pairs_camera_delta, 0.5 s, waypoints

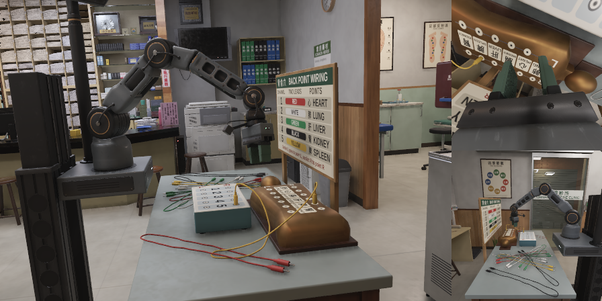R 107 26 1077, 10 99 -10, -55 14 82, 37. Base. Camera 390, -6 -98 -16

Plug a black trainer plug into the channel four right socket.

position x=-63 y=+8 z=+121 rotation rx=-24.6 ry=-29.8 rz=+10.8 | base forward=+0 left=+0 turn_left=+0.0
